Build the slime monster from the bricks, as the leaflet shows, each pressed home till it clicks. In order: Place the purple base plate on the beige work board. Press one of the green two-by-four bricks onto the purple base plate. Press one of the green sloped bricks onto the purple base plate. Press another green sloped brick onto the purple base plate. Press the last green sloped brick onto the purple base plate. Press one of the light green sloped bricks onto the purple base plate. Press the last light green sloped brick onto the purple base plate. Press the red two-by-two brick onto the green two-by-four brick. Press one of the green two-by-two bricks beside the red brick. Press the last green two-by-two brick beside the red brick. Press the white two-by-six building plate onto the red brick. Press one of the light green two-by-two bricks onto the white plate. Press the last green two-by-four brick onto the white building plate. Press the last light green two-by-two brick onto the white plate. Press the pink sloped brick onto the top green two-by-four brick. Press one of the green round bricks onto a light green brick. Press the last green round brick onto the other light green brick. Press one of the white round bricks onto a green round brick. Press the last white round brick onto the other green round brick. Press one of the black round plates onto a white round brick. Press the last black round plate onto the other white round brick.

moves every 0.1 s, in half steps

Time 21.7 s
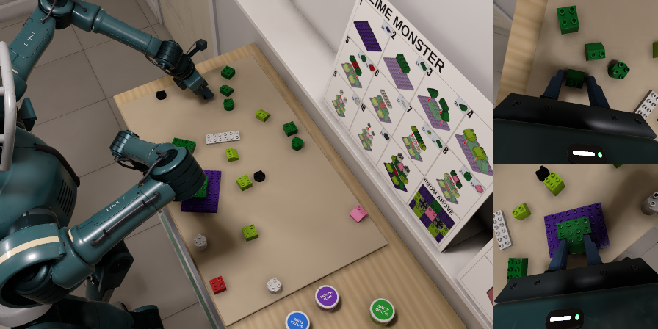C556 R454805437560580496494499400030e461720391 L460808523536591522553500415045e374725522

R496516499500500502500
R495520495501498504500
R495518495
R497514495
R497506497500500502500
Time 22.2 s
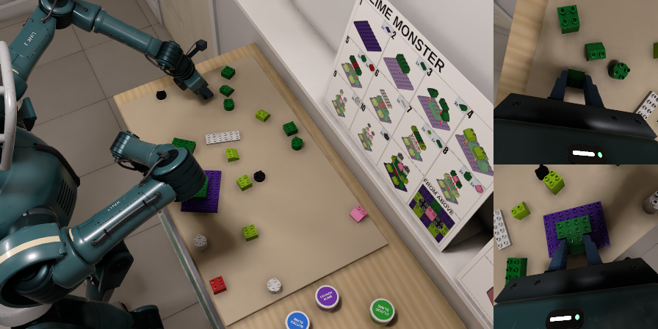C556 R454806436561579496494500400030e461720391 L460808523536590523553500415031e375725521

R497502497
hold
hold
hold
R498500498500500502514
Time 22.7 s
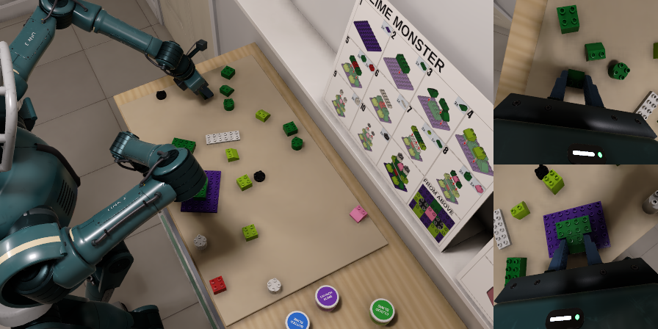C556 R453806436560580497495500400030e461720391 L461808523536591523553500415031e374725521

hold
hold
hold
R500496500 L500496500
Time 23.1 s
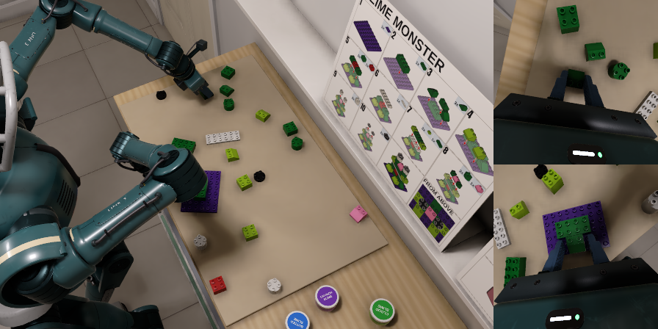C556 R453806436560580496495500400044e461720391 L461808523536591523553500415031e374725521

R500488500 L500484500
R500480500e496482499 L500470500
R500472500 L498462500
R506472493 L498464491500506500500
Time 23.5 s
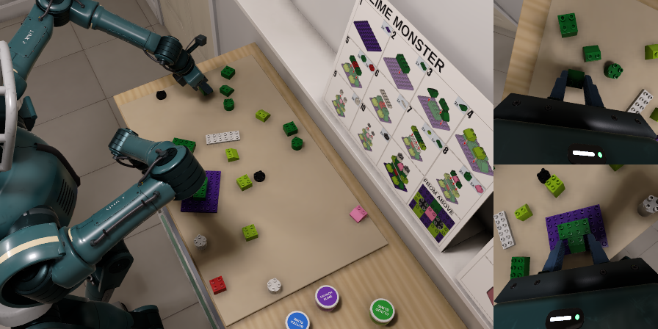C556 R453802436560580497495500400044e461717390 L461802523536590523553500415031e373723522

R516478477 L500476475500518500500
R533484454 L500486445500534500500
R553490430 L500490412500554500500
R568492411500500498500e534474405 L497494388500568502500
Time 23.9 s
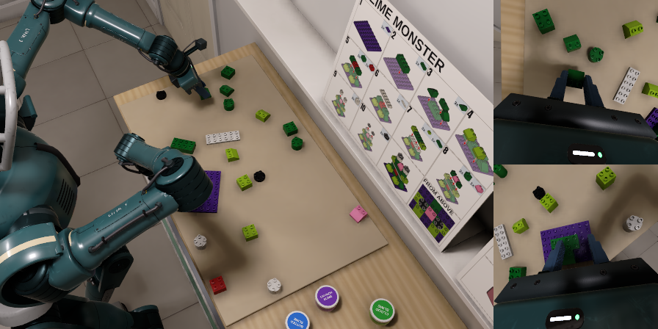C556 R460798426560580496495500400044e466712379 L460798511541590513529500404031e371721522

R574494402e529472392 L497496378500574502500
R575494398e527486375 L498496374498576500500
R575494398e525518354 L497496372498578500500
R575496396e517542338 L497496372500578500500
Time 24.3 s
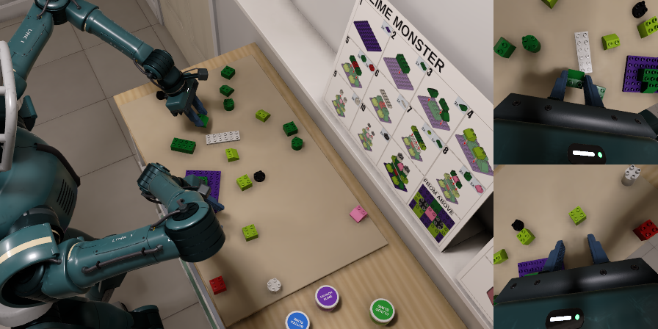C556 R477797404560580497495500400044e473711351 L460797483541591488472500404031e375721521

R576496394e498558331 L499496372500578500500
R578496395e476554338 L496498374498578500500
R578498395e456550352 L496498374498578500500
R572498400e446542377 L496500374500578500500
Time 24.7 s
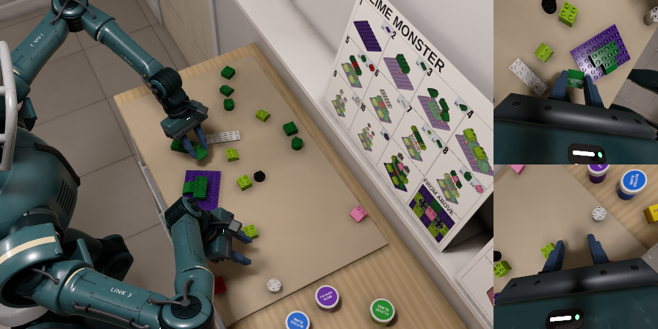C556 R494796382560580497495500400044e468722315 L460796455527590467423500437031e387723515

R564500408498502500500e446538397 L496502374500578500500
R552500428e455528428 L498502383500574500500
R534504452 L496504390500568500500
R518504475 L497504415498552500500
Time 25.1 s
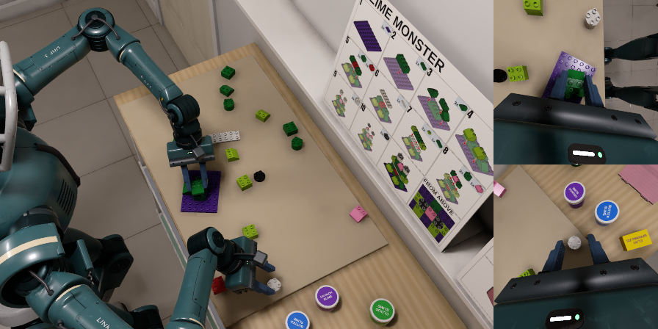C556 R505796366560580496494500400044e459728298 L459797428505591458401500488031e404729502

L498508444498534500500
L500518471500518500500
R500500502 L500530490500506498500
L500530500
